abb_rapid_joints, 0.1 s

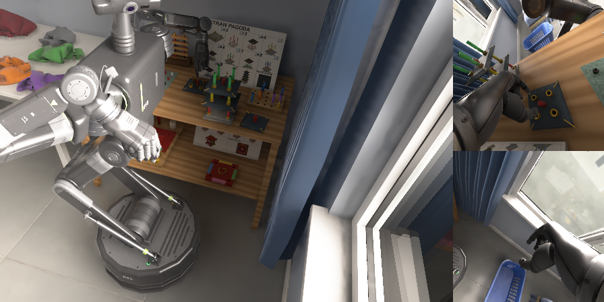R joints 76 119 -22 140 121 -81 30, 207 -335 1161, 1 0 -100, 100 8 1, 23, tips 15 20 125, 15 73 125, 7 44 74, -10 40 66, -22 39 59. L joints 102 130 -111 92 118 -92 -116, 70 569 854, 2 -1 -100, -23 97 -1, 25, tips 15 -19 125, 15 -75 126, 7 -43 74, -10 -40 66, -22 -39 60. Torso joints 280. Base. Camera 500 -852 1757, -12 70 -70, 97 24 8
T_ROB_R: MoveAbsJ [76.2,119.4,-22.0,140.3,120.7,-81.4,29.5], vmax, fine, tool0;
T_ROB_R: g_MoveTo 23.3;
T_ROB_R: Set_thumb [14.7,20.1,124.8];
T_ROB_R: Set_index [15.2,73.3,125.5];
T_ROB_R: Set_middle [6.6,43.6,74.0];
T_ROB_R: Set_ring [-10.2,40.1,65.7];
T_ROB_R: Set_little [-21.6,39.2,59.3];
T_ROB_L: MoveAbsJ [102.2,129.8,-110.7,92.3,117.8,-91.9,-115.9], vmax, fine, tool0;
T_ROB_L: g_MoveTo 24.7;
T_ROB_L: Set_thumb [14.8,-19.2,124.5];
T_ROB_L: Set_index [15.2,-74.6,125.5];
T_ROB_L: Set_middle [6.6,-43.2,74.0];
T_ROB_L: Set_ring [-9.6,-40.2,65.9];
T_ROB_L: Set_little [-21.5,-38.7,59.5];
Set_torso [279.6];
Set_base [0.0,0.0,0.0];

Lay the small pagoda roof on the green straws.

T_ROB_R: MoveAbsJ [76.2,119.4,-22.1,140.3,120.7,-81.4,29.5], vmax, fine, tool0;
T_ROB_R: Set_thumb [14.6,20.2,124.8];
T_ROB_R: Set_index [15.1,73.7,125.4];
T_ROB_R: Set_middle [6.6,43.6,74.1];
T_ROB_R: Set_ring [-10.3,40.0,65.7];
T_ROB_R: Set_little [-21.3,39.2,59.3];
T_ROB_L: MoveAbsJ [103.6,128.6,-115.4,90.5,117.0,-89.1,-117.0], vmax, fine, tool0;
T_ROB_L: g_MoveTo 25.1;
T_ROB_L: Set_thumb [14.8,-19.3,124.5];
T_ROB_L: Set_index [14.9,-74.8,126.0];
T_ROB_L: Set_middle [6.6,-44.0,73.6];
T_ROB_L: Set_ring [-9.6,-40.2,66.0];
T_ROB_L: Set_little [-21.3,-38.6,59.5];
Set_base [0.2,-0.1,0.0];
